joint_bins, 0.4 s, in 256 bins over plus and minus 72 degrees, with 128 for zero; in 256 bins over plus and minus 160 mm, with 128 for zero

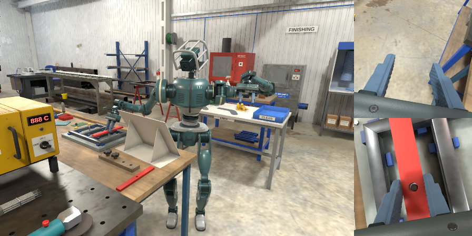R joints -46 25 69 124 -124 80 1, 194 -586 88, 46 -26 -85, -50 -86 -1, 30. L joints 118 72 -93 116 -106 60 40, 535 289 396, 83 -17 -53, -19 -98 1, 49. Torso joints 434. Base. Camera 1632 16 619, -96 -7 -28, -8 100 2

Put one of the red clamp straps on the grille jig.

128 128 127 127 127 127 128 1 128 128 128 128 128 128 128 114 128 128 128 128
